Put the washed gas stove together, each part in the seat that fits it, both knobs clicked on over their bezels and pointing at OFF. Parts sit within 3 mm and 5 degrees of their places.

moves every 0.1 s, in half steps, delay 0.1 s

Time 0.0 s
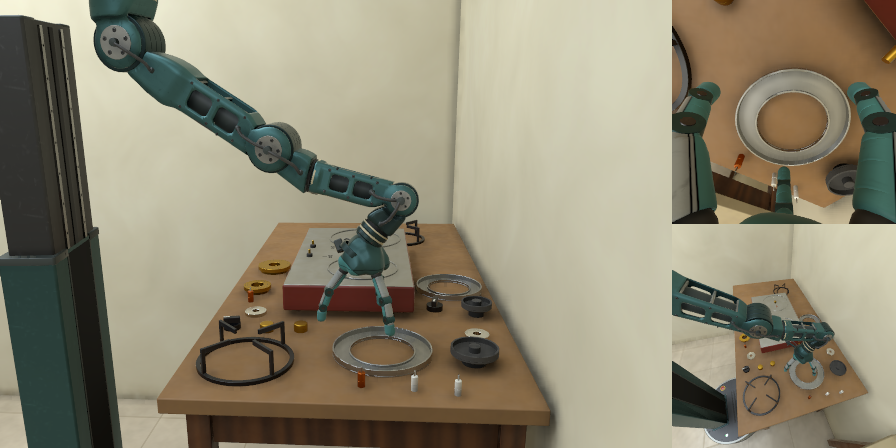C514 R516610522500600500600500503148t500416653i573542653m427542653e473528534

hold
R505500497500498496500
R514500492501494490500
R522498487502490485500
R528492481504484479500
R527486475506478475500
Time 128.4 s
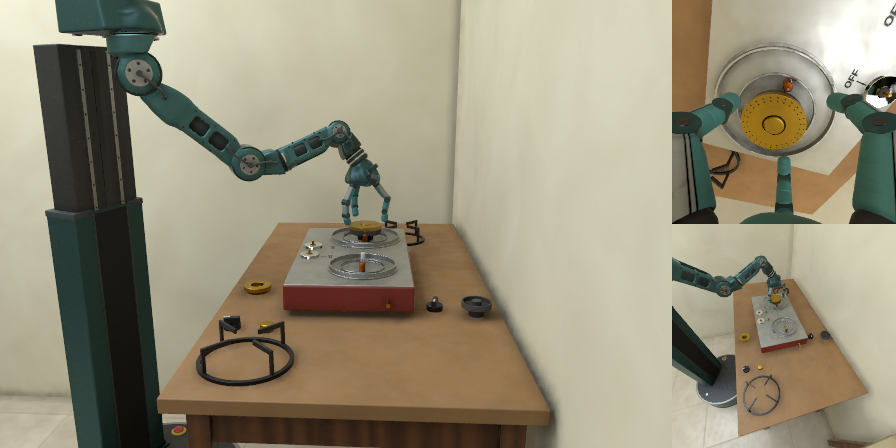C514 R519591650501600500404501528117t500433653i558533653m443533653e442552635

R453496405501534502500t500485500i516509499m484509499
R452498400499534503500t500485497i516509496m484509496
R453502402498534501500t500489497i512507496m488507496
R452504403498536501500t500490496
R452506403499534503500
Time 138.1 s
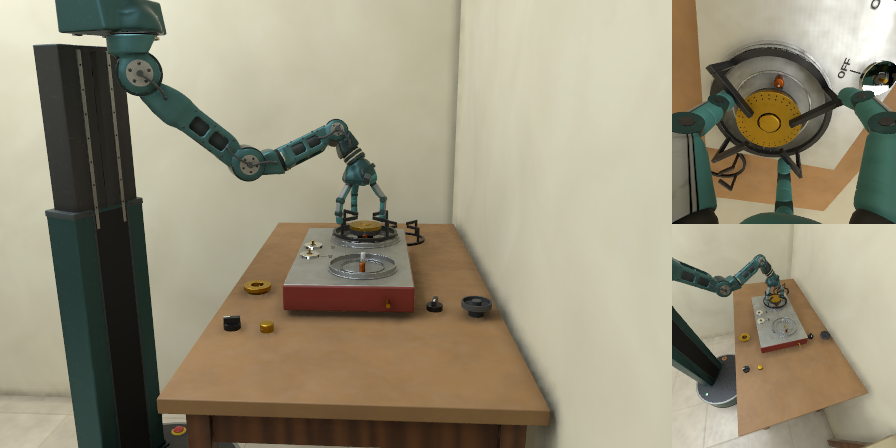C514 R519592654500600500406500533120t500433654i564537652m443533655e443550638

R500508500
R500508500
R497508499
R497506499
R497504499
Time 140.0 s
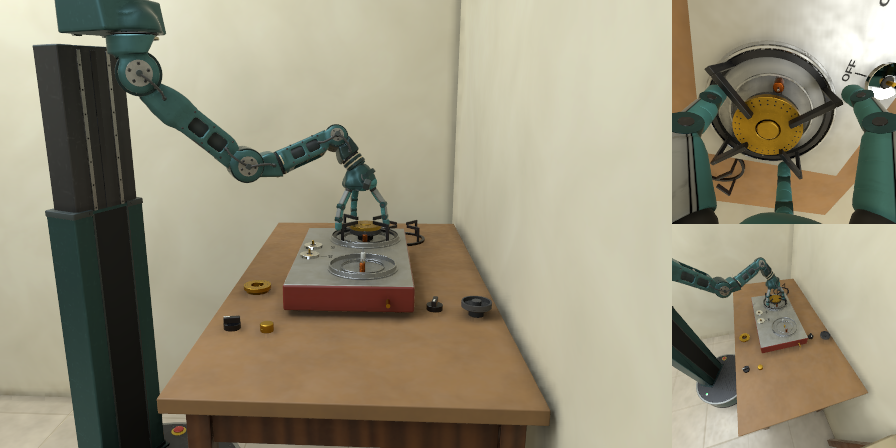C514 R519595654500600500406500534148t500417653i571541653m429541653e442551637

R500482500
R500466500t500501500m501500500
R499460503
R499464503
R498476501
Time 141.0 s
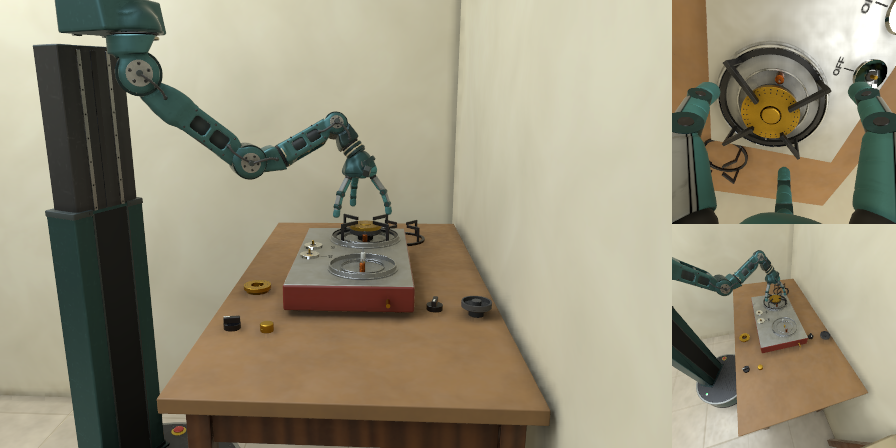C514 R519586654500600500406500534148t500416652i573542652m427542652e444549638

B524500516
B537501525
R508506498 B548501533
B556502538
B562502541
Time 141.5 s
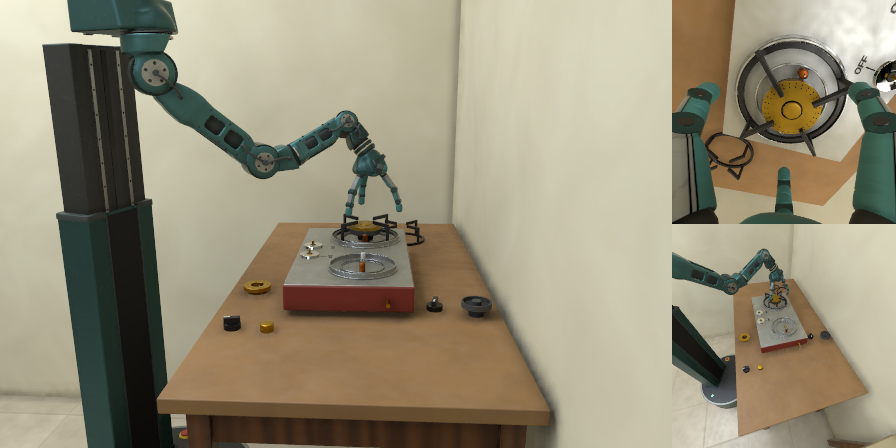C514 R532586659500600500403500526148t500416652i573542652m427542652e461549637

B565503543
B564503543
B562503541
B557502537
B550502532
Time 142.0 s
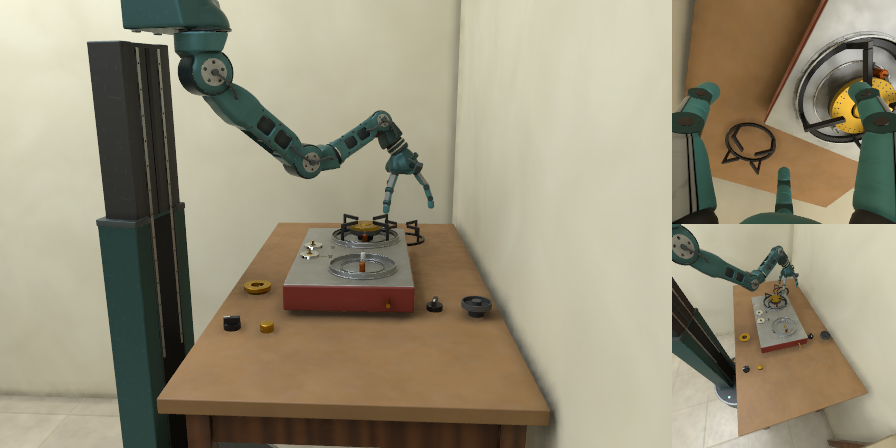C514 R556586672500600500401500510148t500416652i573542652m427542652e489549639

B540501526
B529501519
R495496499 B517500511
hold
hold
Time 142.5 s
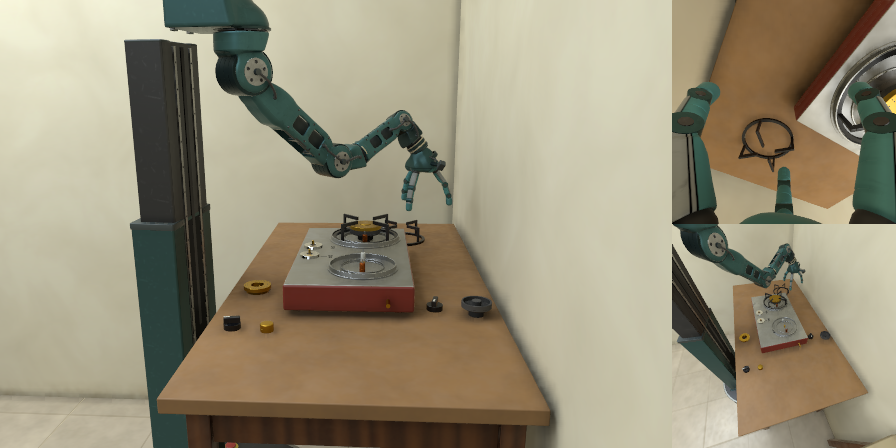C514 R567586679500600500400500503148t500416652i573542652m427542652e500549640

hold
hold
hold
hold
hold
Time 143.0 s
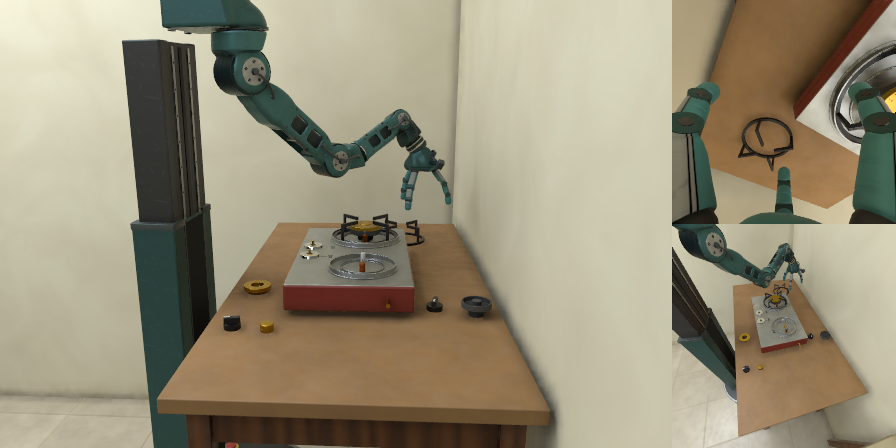C514 R566586679500600500400500503148t500416652i573542652m427542652e500549640

hold
hold
hold
R497500479500504500500t500503500i498499500m503499500
R493500453500510500500t500509500i493496500m507496500
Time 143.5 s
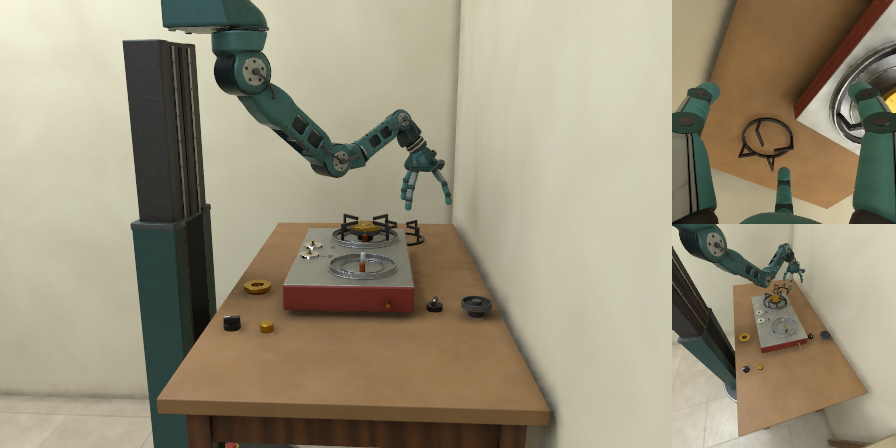C514 R566586679500600500400500503148t500416652i573542652m427542652e499550640

R490504424500518500500t500513500i489494500m511494500
R486510406500522500500t500511500i490494500m510494500
R487514396500524500500t500508500i490494500m510494500
R490516397498524501500t500505500i490494500m510494500
R494520396498524501500t500504500i490494500m511494500
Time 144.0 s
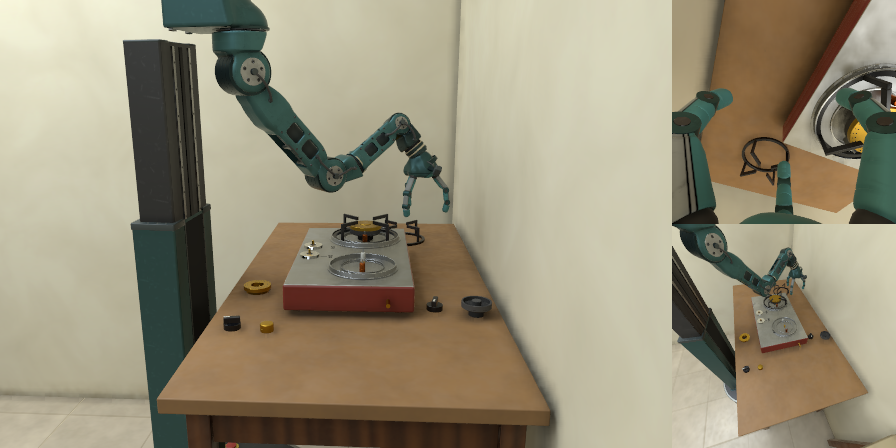C514 R563588656501600501402501521121t500431652i559534653m441534652e495560627

R498522394498526501500t500505500i490494500m510494500
R500522395498526501500t500507500i490494500m510494500
R503522396500524500500t500508500i490494500m509495500
R508522395500524500500t500509500i496498500m504497500
R510522396498524501500t500509500i496498500m504498500
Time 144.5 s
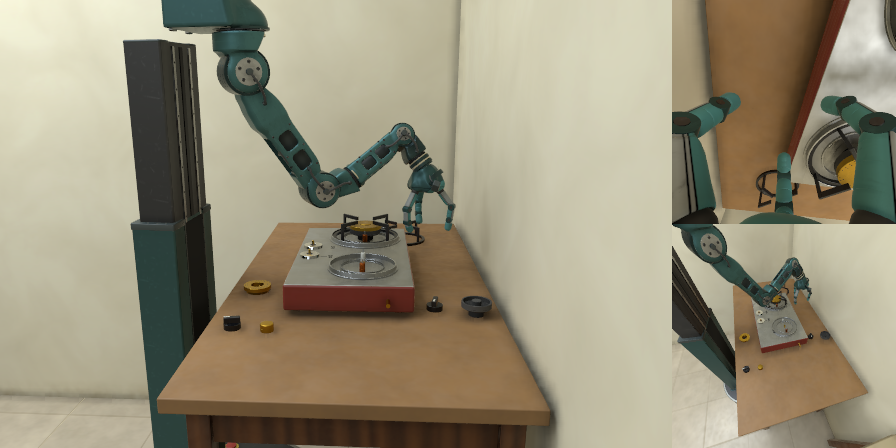C514 R563594628500600501410500543092t500440652i545526653m456526652e491566614

R514524399498524501500t500509500
R517524399500526500500t500498500i497498500m503498500
R520524400500526500500t500504500i490494499m510494499
R523524398497524499500i499500500m501500500
R526524399497524499500t500508499i494496499m506496499
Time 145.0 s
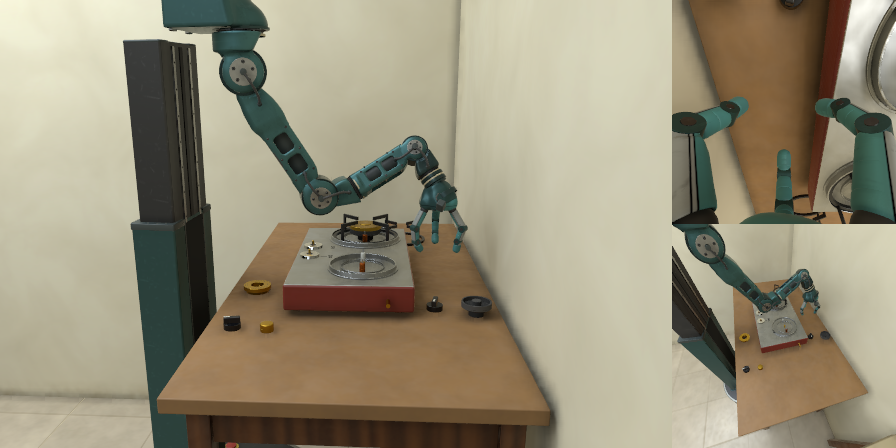C514 R567600601500600501422499562077t500448653i538522652m462522652e493566604

R530526401499524498500t500502500i504503500m495503500
R532528404500524500500
R534526405500524500500
R537528406499524498500
R536528411499522498500
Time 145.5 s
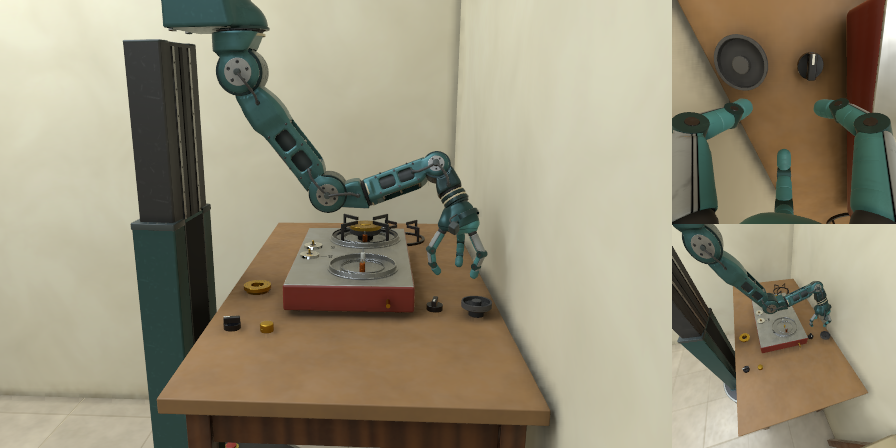C514 R576607575499600501438499578079t500451652i541524652m459524652e501560594

R531526431497518499500
R524520451497512499500
R512512477499506498500
hold
R498500501
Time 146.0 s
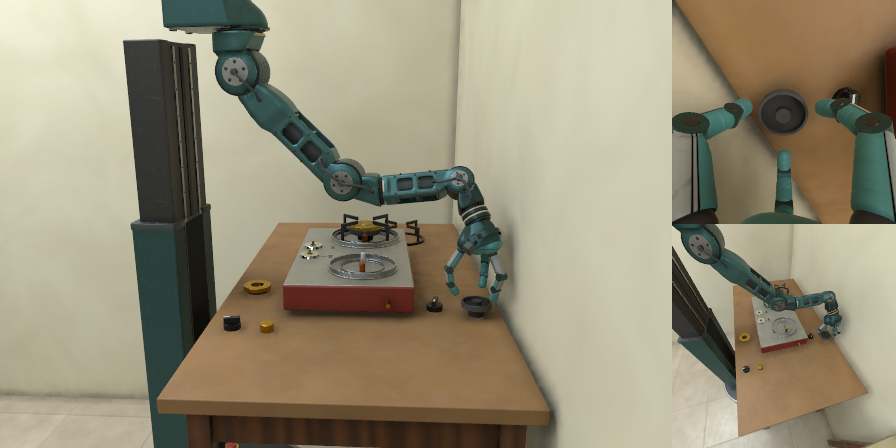C514 R582613561500600500448500585080t500451652i541524652m458524652e508554589

hold
R500502500
R501514502
R501528502t500503500i498499500m502499500
R501532502t500505500i496498500m504498500
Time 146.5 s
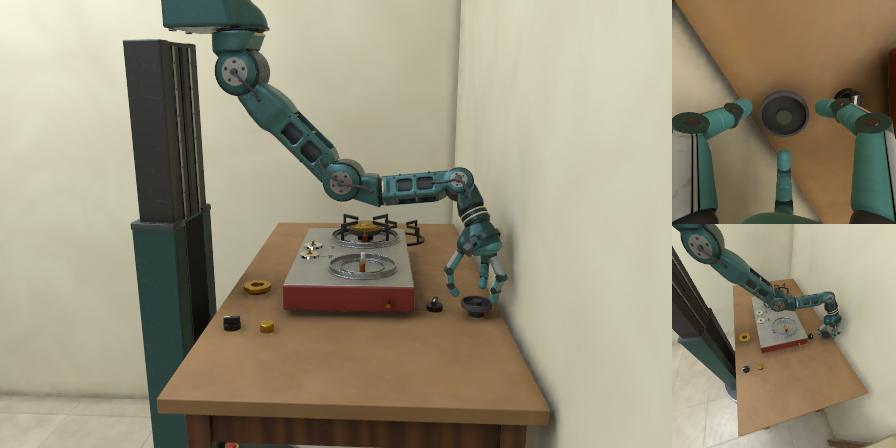C514 R582615561500600500447500585080t500451652i541524652m458524652e508554589

R500528500t500505500
R500516500t500505500i496498500m504498500
Rt500505500i496498500m504498500
R500500500t500505500i496498500m504498500
Rt500505500i496498500m504498500
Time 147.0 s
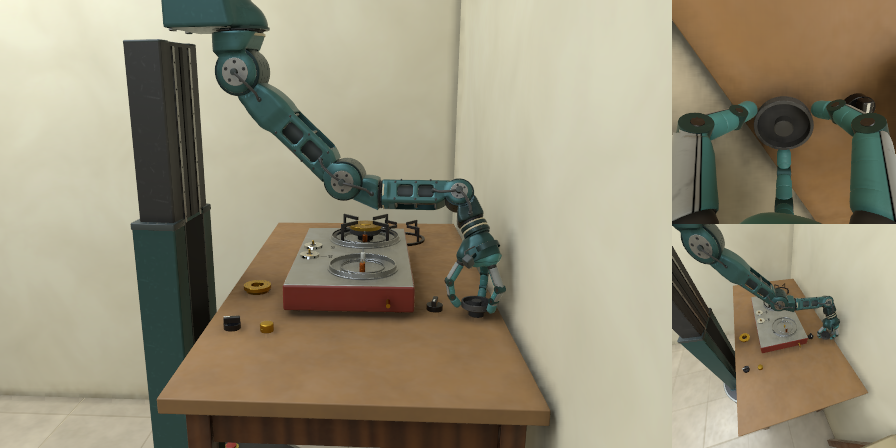C514 R582620561500600500447500585068t500458653i537521652m463521652e508554589

R500500500t500499500i499500500m504498500
Rt500503500i497498500m502499500
Rt500508498i490494498m509495498
Rt500515496i483490495m515491495
Rt500516495i481489494m518489494
R500490500e500490500
R500474500e500474500
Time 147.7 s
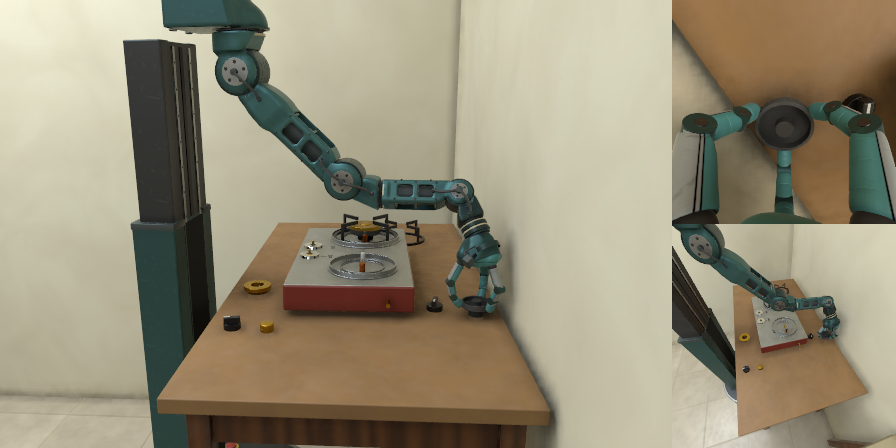C514 R582619561500600500447500585062t500461652i534520652m466520652e508553589

R500458500e500460500
R500448500t500514496e500456500
R500444500e500458500
R500450500e500460500
R500458500e500460500
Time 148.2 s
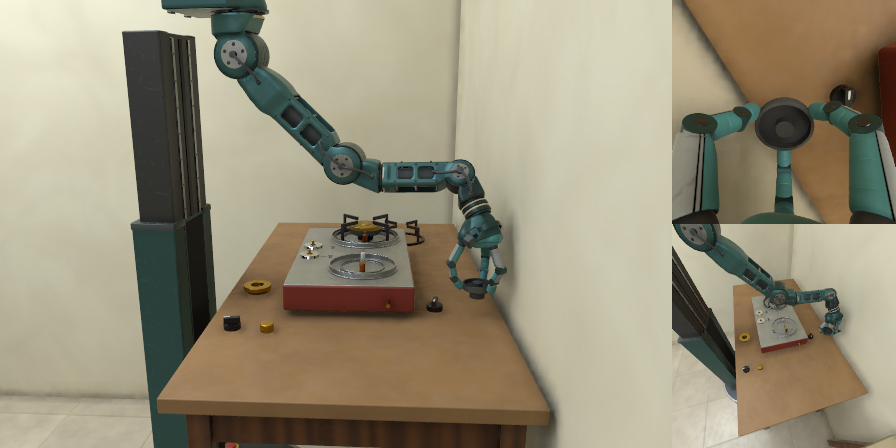C514 R582606561500600500447500585062t500461652i534520652m466520652e508542589

R498462501e500460500
R500468500e502456499
R500482500e503466501
hold
hold
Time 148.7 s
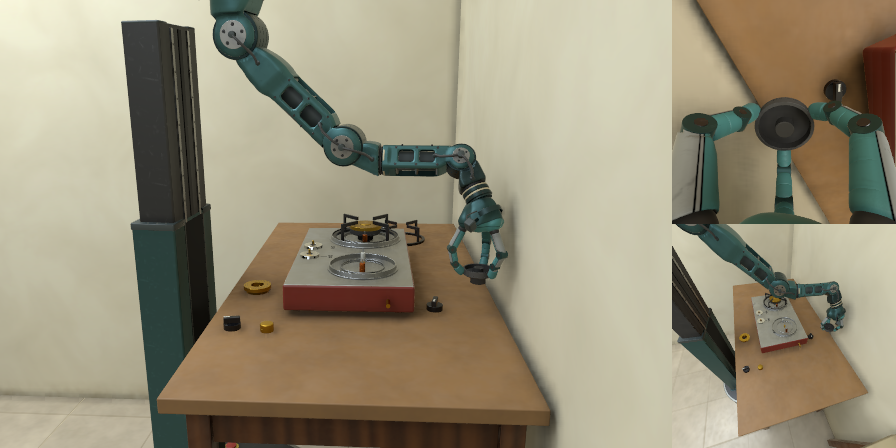C514 R582600561500600500447500585062t500461652i534520652m466520652e508533589

hold
hold
R487490513500502500500
R470482527500504500500
R450480548500506500500
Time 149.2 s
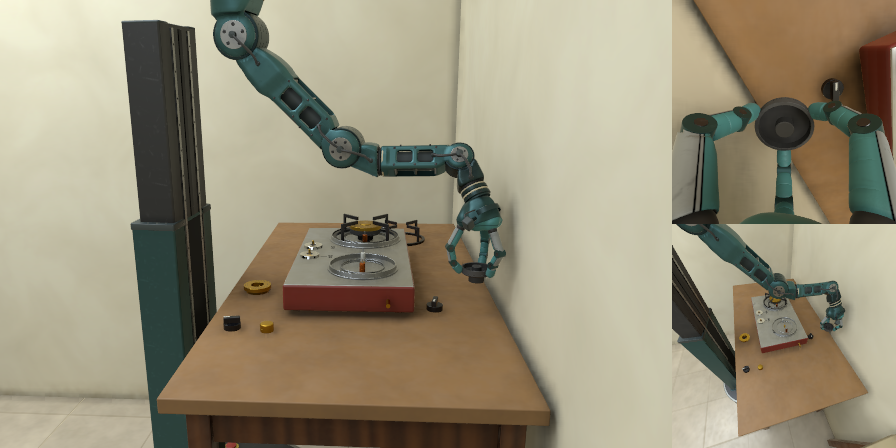C514 R578598565500600500449500586062t500461652i534520652m466520652e505537590

R436482561500508500500
R430488567500510500500
R434492565499510503500
R447498552499508503500
R463502536501506502500
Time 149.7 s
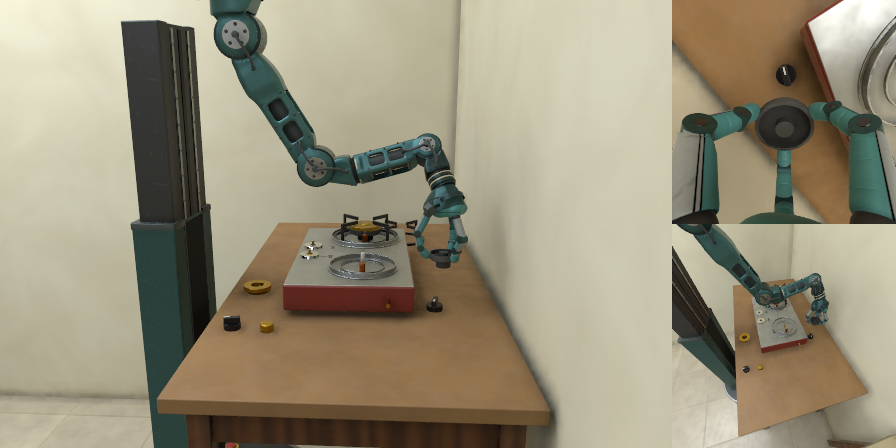C514 R563596580500600499456501590062t500461652i534520652m466520652e490548599

R481504518
hold
hold
hold
hold
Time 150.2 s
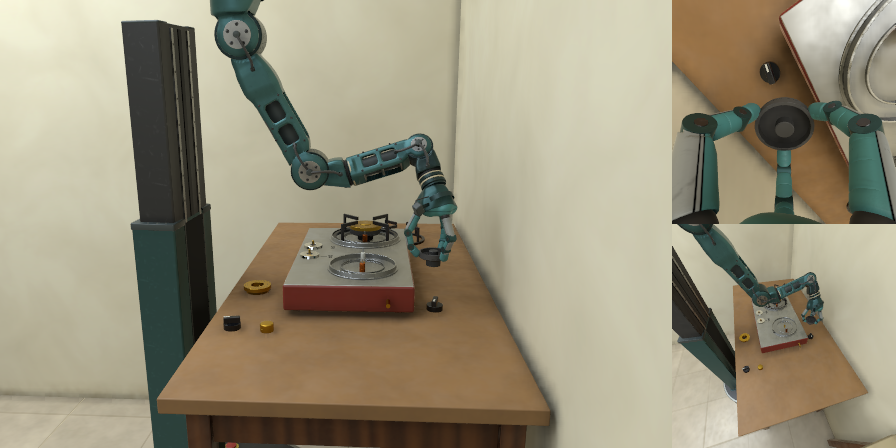C514 R560596582500600500457500590062t500461652i534520652m466520652e488549599

R481490504
R459484510
R430484516
R409486519
R398492521
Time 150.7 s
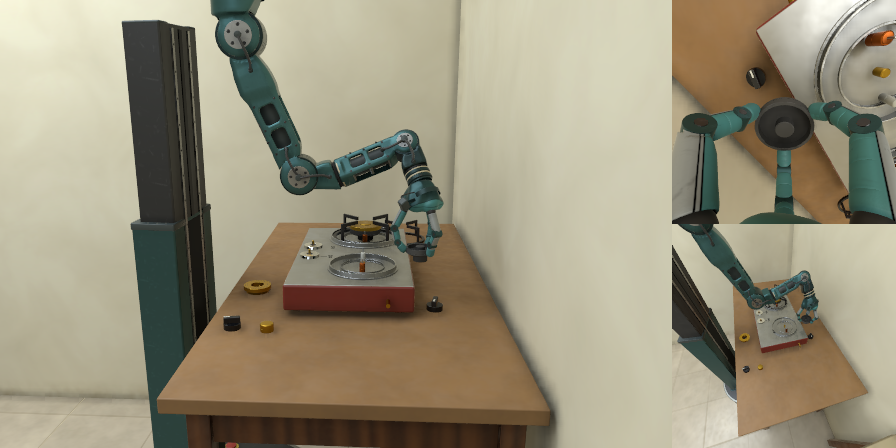C514 R547593585500600500457500590062t500461652i534520652m466520652e476554601

R397496522
R399500523
R406504521
R423508515
R446510511
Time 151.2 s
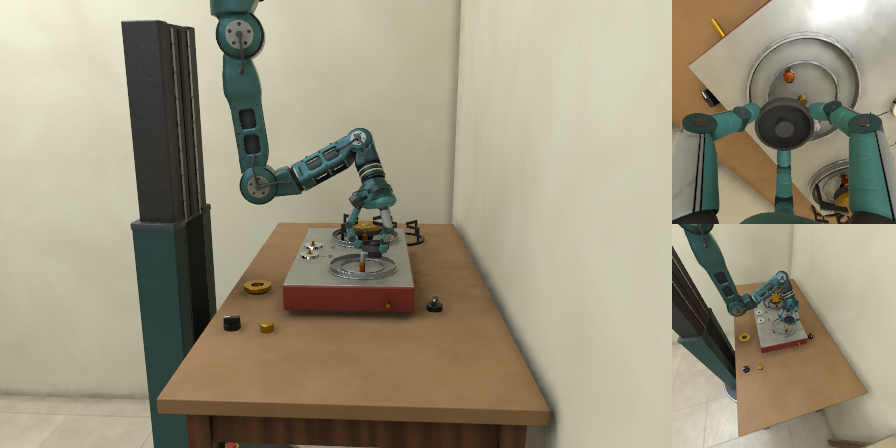C514 R521594590500600500457500590062t500461652i534520652m466520652e452558601

R474506506
hold
R502500499
hold
R500500500
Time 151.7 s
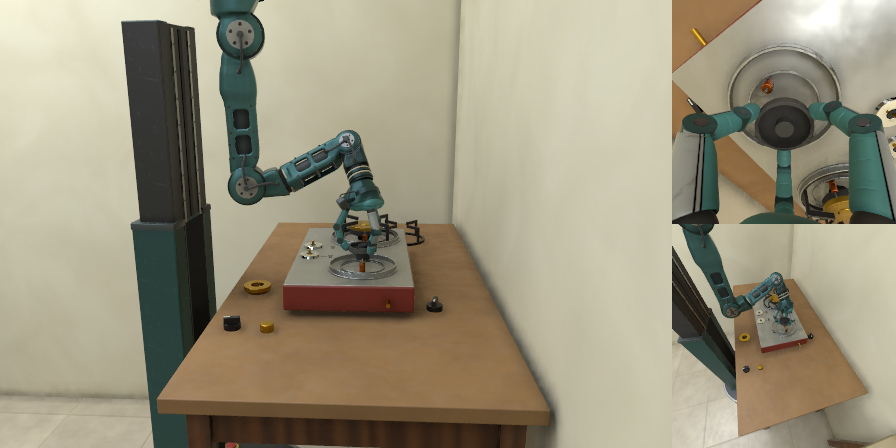C514 R519595591500600500457500590062t500461652i534520652m466520652e449558600

R500502500
R500506500
R500510500
R500510500
R500510500
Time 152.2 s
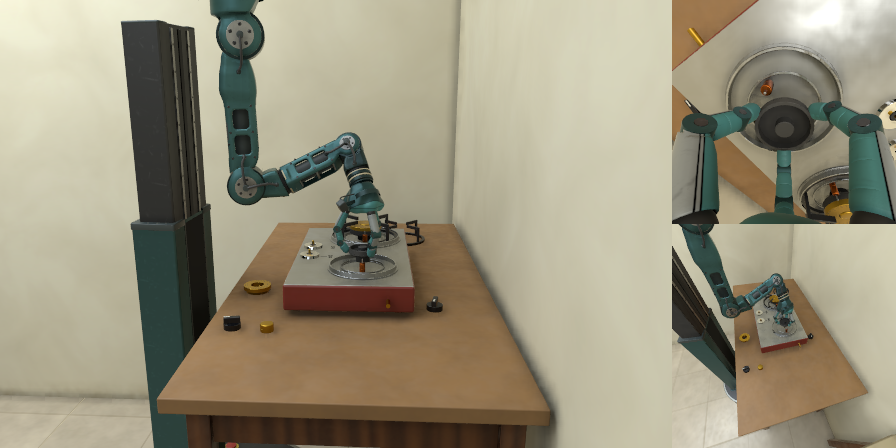C514 R519597591500600500457500590062t500461652i534520652m466520652e448558600

R500508500
R500508500
R500508500
R500510500
R500510500
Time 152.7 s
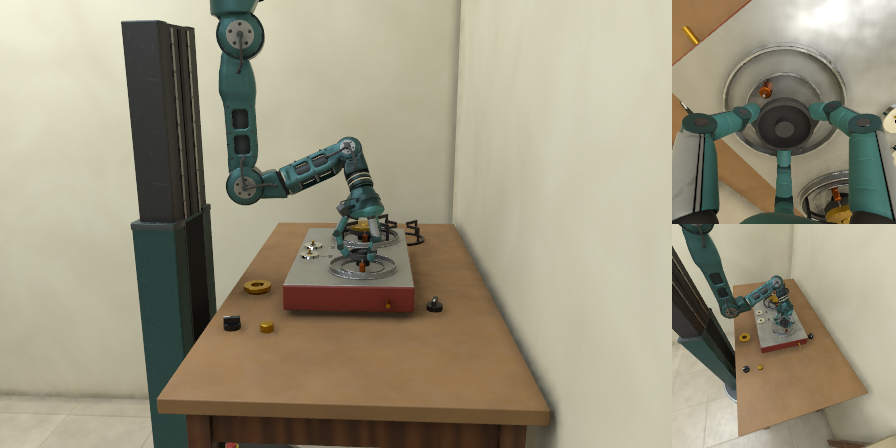C514 R519600591500600500457500590062t500461652i534520652m466520652e448558600

R500508500
R500508500
hold
hold
hold
Rt500507499i490495498m509495498
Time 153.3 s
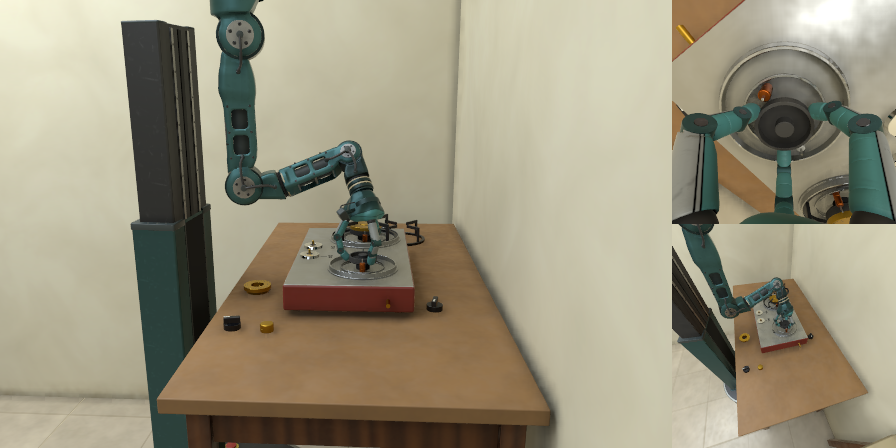C514 R519601591500600500457500590064t500460652i535520653m465520652e447558600

Rt500499500i499500500m501500500
Ri501500500m499500500
Rt500499500i501501500m499501500
Rt500499500i502501500m498501500
R500496500t500498500i502501500m498501500
R500480500t500494500i504502500m496502500
R496462498t500495500
R483460487500506500500
R467468471500512500500t500504500i497498500m503499500
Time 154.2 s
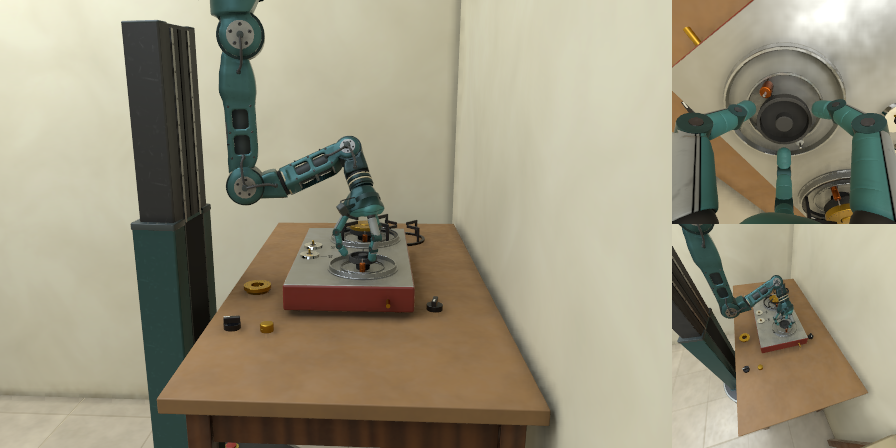C514 R518596590500600500457500590074t500454652i539523653m461523652e448558600

R445482451500520500500t500510500i492495500m508495500
R427492436500526500500t500512500i490494500m510494500
R419504430500530500500t500512500i489494500m510494500
R418512428498530501500t500503499i496498499m503498499
R419520427498530501500t500507498i491495497m509495498
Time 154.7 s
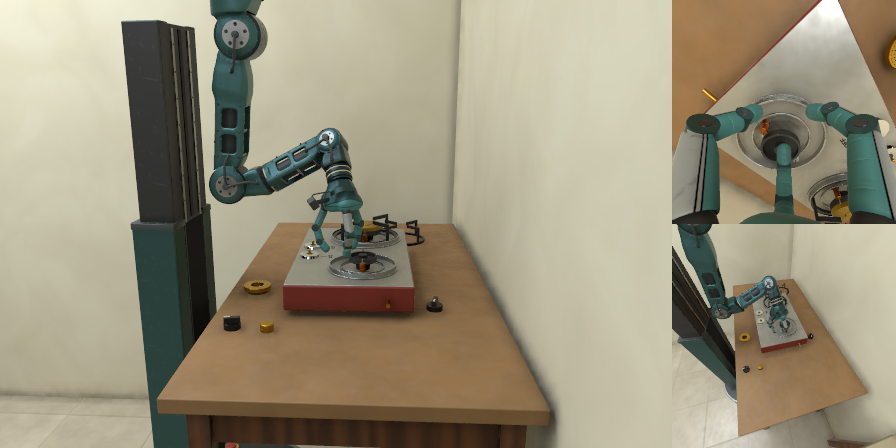C514 R501593576500600501478499598050t500467653i529517653m470517652e434557604

R420524429498530501500t500502500i498499500m503499500
R420530429498528501500t500504499i496497499m504498499
R421534430498522501500t500508498i491495497m508495497
R423540429498512501500t500501500i499499500m501500500
R425546433498504501500t500504499i494497498m506496498
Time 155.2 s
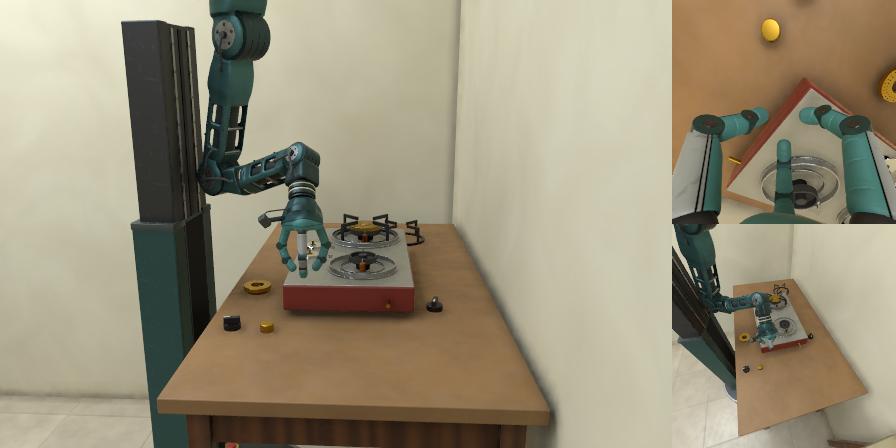C514 R478602555500600501502499600032t500475650i520512650m479512650e432555618

R431554439t500495502i506503503m495503503
R440560445
R460558461
R478550478498500501500
R490530492
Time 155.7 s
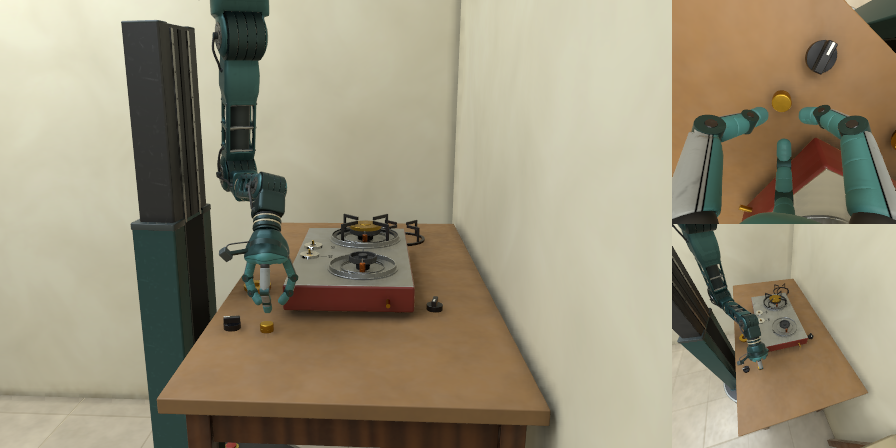C514 R465616543500600501502499600043t500470652i526515653m474515652e441555622

hold
hold
hold
R502514499
R502526499t500502500i497498500m502499500
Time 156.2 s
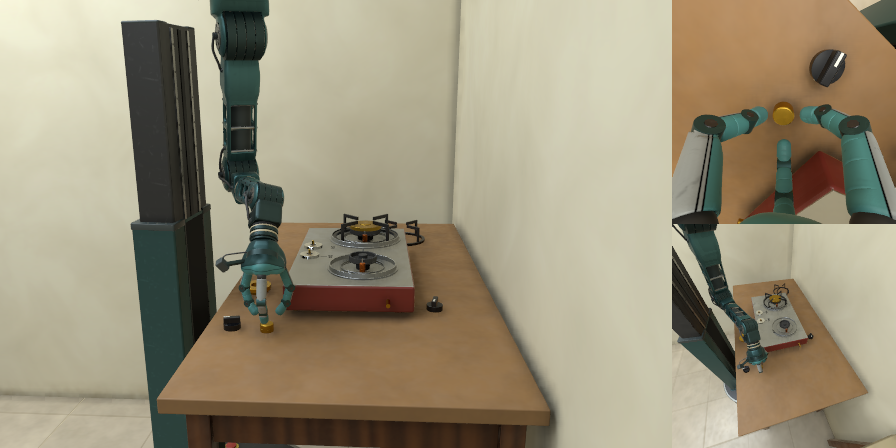C514 R464617543500600500502500600043t500470652i526515653m474515652e441555622

R500530500t500505500i495497500m504497500
R500526500
R500516500t500504500i495497500m504497500
Rt500504500i495497500m504497500
Rt500504500i495497500m504497500
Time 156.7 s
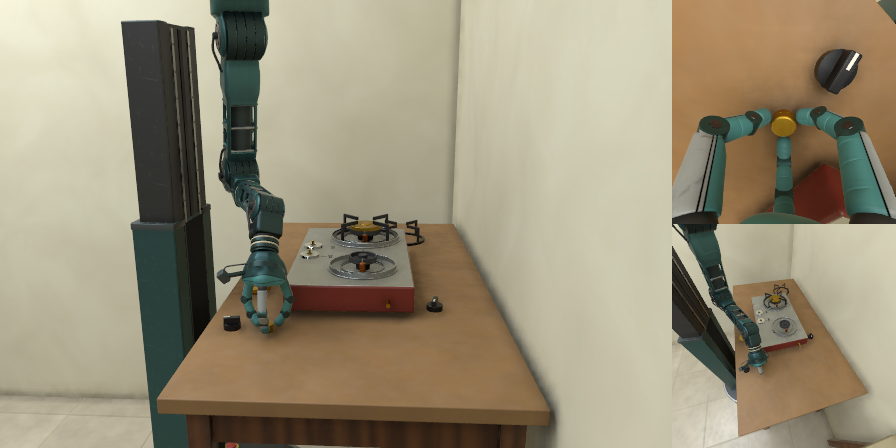C514 R464624543500600500502500600031t500476652i520511653m479512653e441555621

Rt500504500i495497500m505497500
Rt500505500i495497500m505497500
Rt500501500i498499499m502499499
R500500500t500504498i494496496m505497497
Rt500507497i489494494m510494495
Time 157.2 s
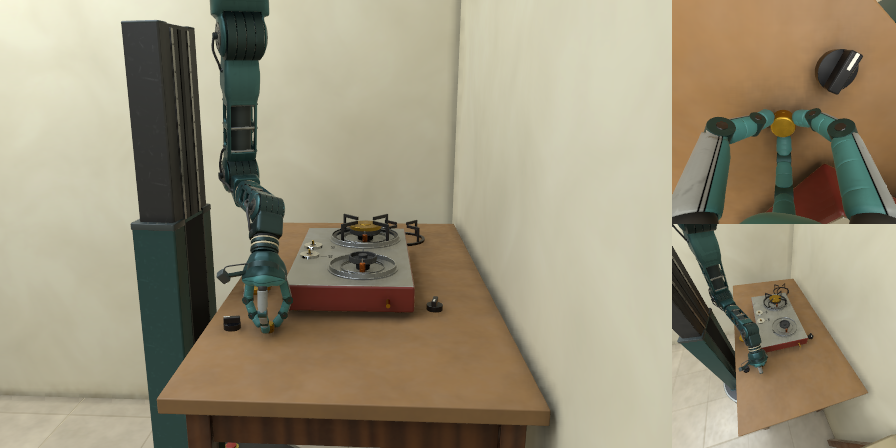C514 R464623543500600500502500600025t500478653i517510653m482511653e441555621

R500498500t500509496i488493494m511493494
R503482501500502500500
R509462504500504500500
R529448513500508500500
R549442524500512500500m510494495
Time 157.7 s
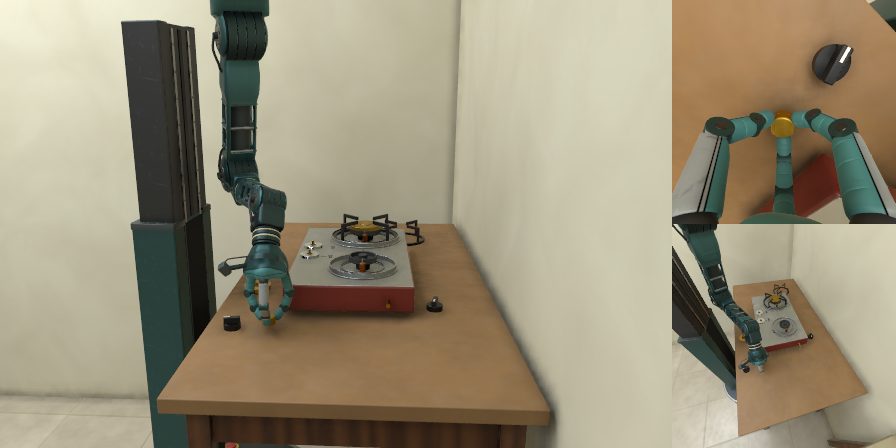C514 R469615545500600500506500600023t500479652i516509652m483510652e439555621

R566440533500518500500
R576442538500518500500
R580448545500506500500
R580454552502490499500
R579458558502478499500
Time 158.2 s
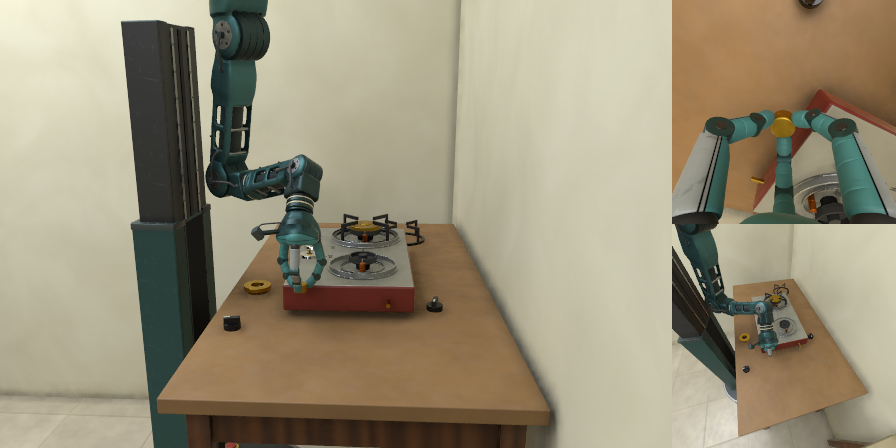C514 R489601557500600499510501599023t500479652i516509652m483510652e435557610

R576462562503470501500
R575464567503464501500
R572468571502464499500
R570474575502466499500
R569480580503466501500
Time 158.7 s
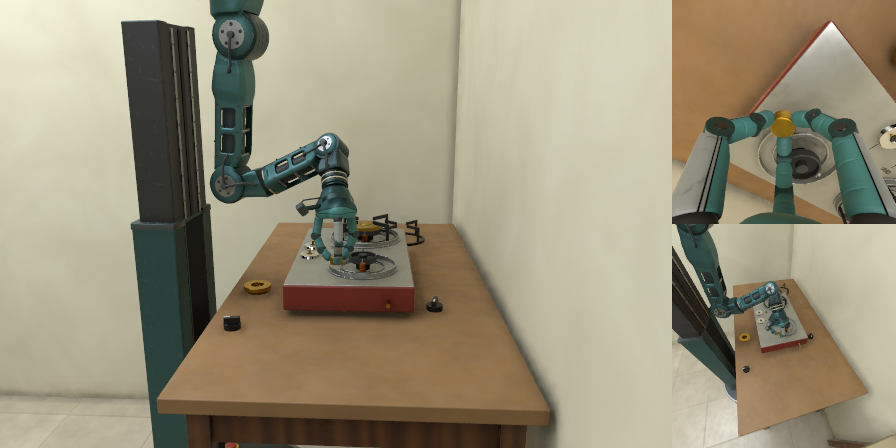C514 R506593573500600499483501599023t500479652i516509652m483510652e442558602

R562490582503468501500
R553498578502472499500
R537510559502480499500
R522518538503488501500
R510514517501494502500
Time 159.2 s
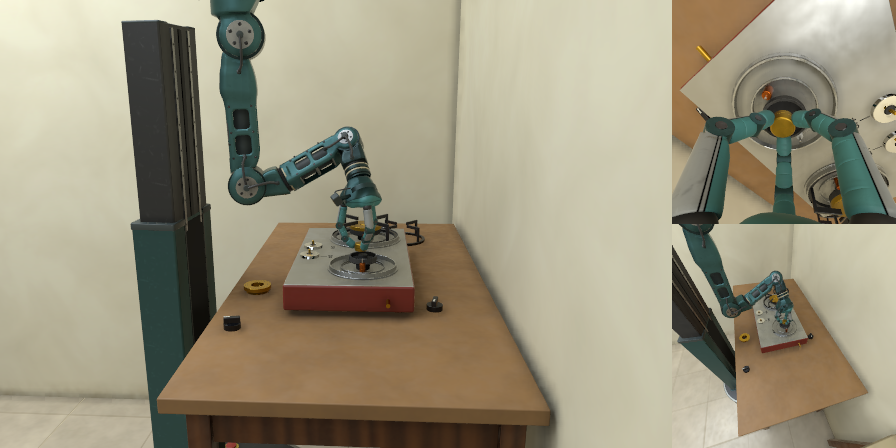C514 R518594590500600500463500593023t500479652i516509652m483510652e450558600

hold
hold
R500500500502500499500
R500500500
hold
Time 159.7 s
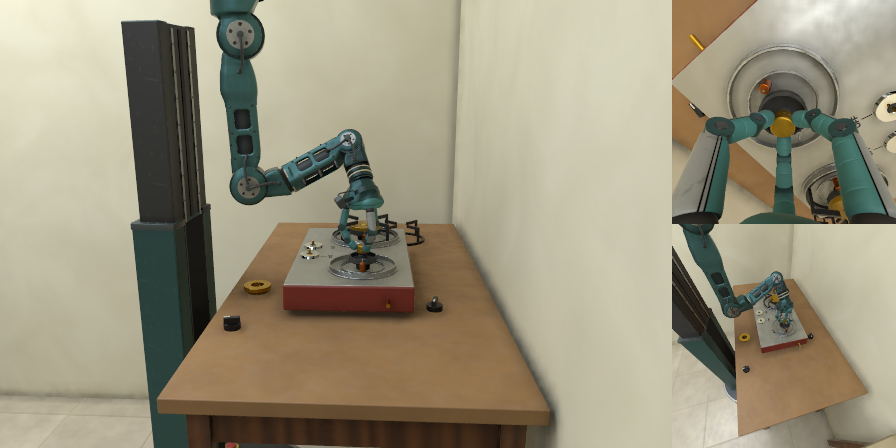C514 R518594591500600500462500592023t500479652i516509652m483510652e450558600

Ri490493495m509494495
R500504500
R500508500t500509496i490493495m509494495
R500508500i490493495m509494496
R500508500i490493495m509494496
R500508500i490493494m509493495
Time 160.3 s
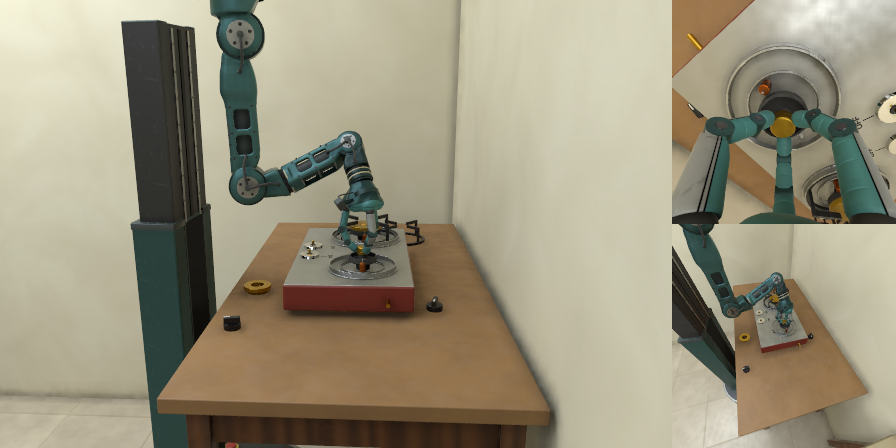C514 R518596591500600500462500592023t500479652i516509652m482510652e449558600

R500508500i490493494m510493495
R500508500i490493495m510493495
R500508500i490493495m510493495
Ri490493495m510493495
R500502500i490493495m509493495
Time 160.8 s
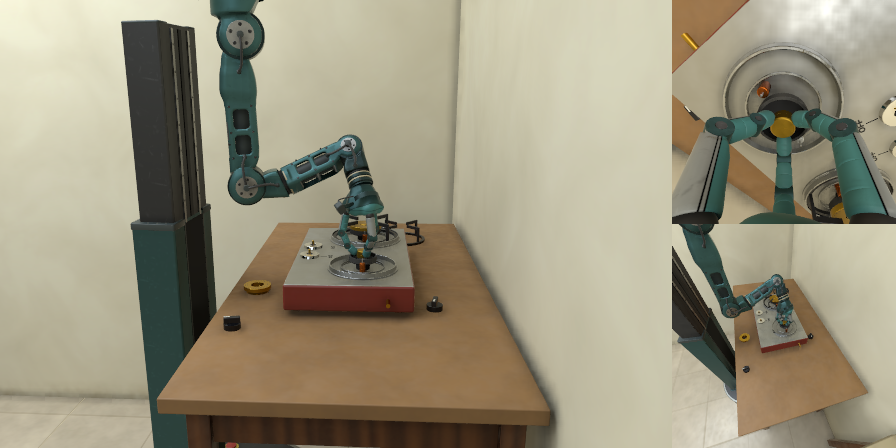C514 R518598591500600500462500592023t500479652i516509652m482510652e449558600

Ri490493495m509493495
Ri490493495m509493495
Rt500506497i492494496m507495496
Rt500502499i497498499m502498499
R500498500t500499500i501500500m499500500
Rt500499500i501501500m499501500
R502496499t500498500i502501500m498501500
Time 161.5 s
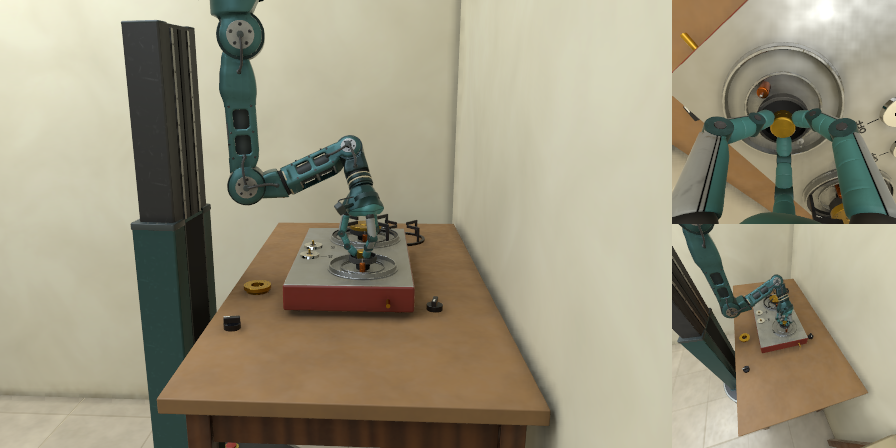C514 R518598591500600500462500592026t500478652i517510653m481511652e449558600

R502480499t500498500i502501500m498501500
R505464497500504500500t500498500
R520464490499512498500t500493500i508505500m494504500
R534474482500520500500t500490500i510506500m491505500
R548486476500530500500
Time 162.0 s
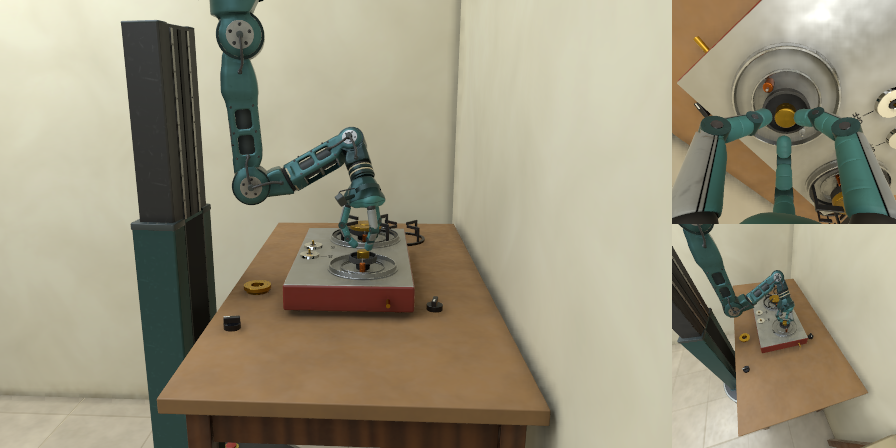C514 R521591590501600500467500594036t500473652i522513653m477513652e456558601

R557494471500536500500
R561502469498538501500
R561506469500538500500
R559510467500538500500
R559512467500538500500
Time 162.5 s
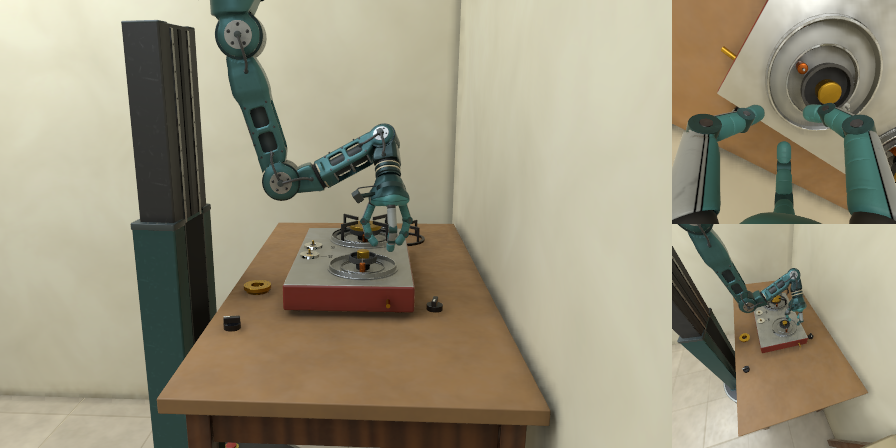C514 R536591582500600500500500600051t500466652i529517653m471517652e476554600

R561516469500536500500
R557520471500536500500
R552522474499536498500
R548524476499536498500
R543526479500536500500
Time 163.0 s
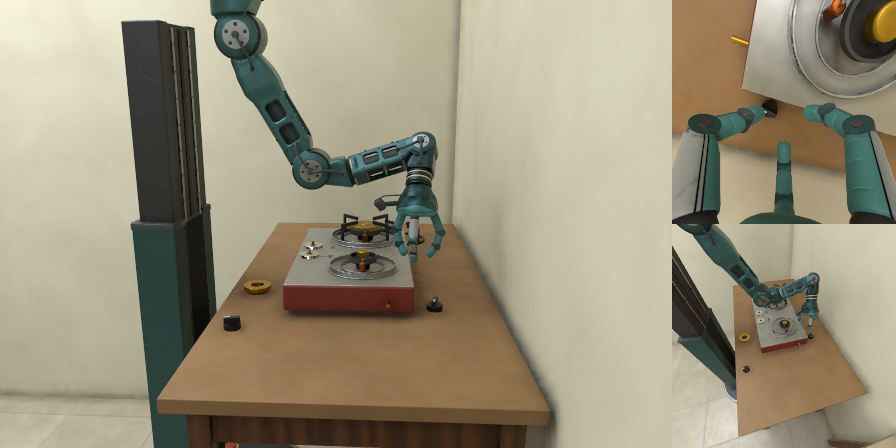C514 R553597573500600500537500593051t500466652i529517653m471517652e494546596

R537526480500534500500
R530528484499528498500
R521528488499520498500
R510518494500512500500
hold
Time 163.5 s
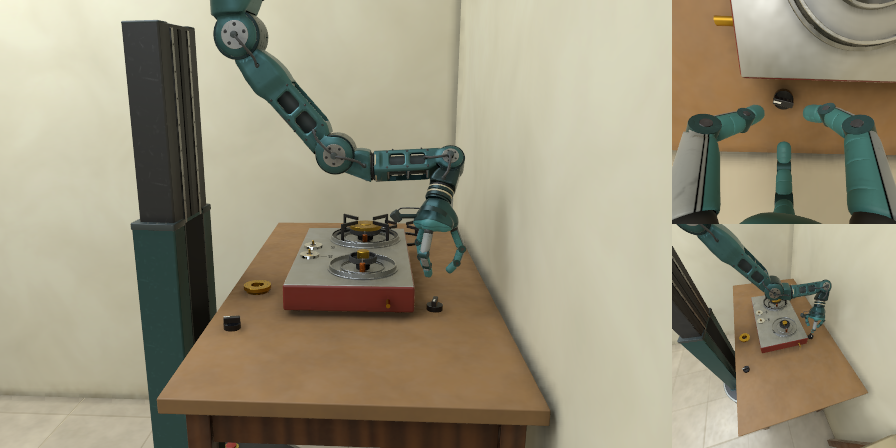C514 R560603569500600500556500583051t500466652i529517653m471517652e505538593

hold
hold
R500500500
R500502500
R500510500e500512500
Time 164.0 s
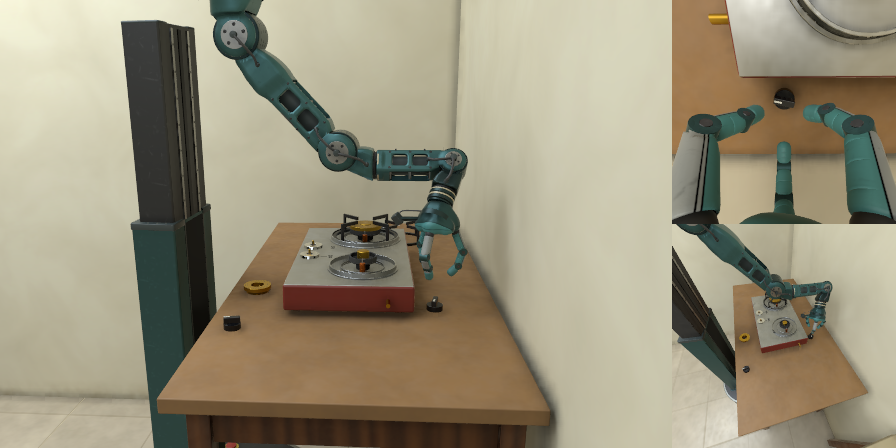C514 R560604570500600500557500582051t500466652i529517653m471517652e505537593

R500526500e500528500
R500540500e500540500
R500544500e500542500
R500540500e500542500
R500528500e500534500
